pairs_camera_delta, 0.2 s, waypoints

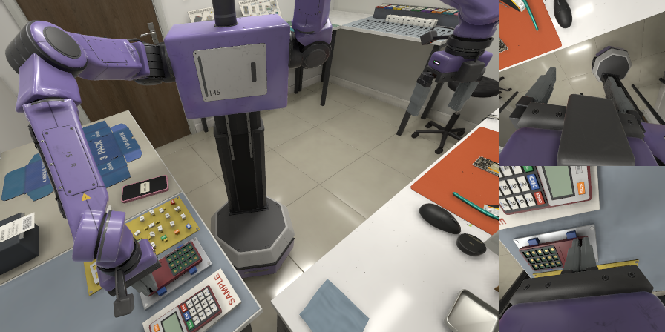R -222 264 511, 7 74 67, -82 43 -39, 6. L 446 -143 556, 7 74 67, -99 13 -3, 94. Base. Camera 559, -7 -74 -67

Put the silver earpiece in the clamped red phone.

R: position x=+0 y=+1 z=+0 rotation rx=+0.0 ry=-0.4 rz=-0.3 grip=+10 | L: position x=+0 y=+0 z=+0 | base forward=+0 left=+0 turn_left=+0.0
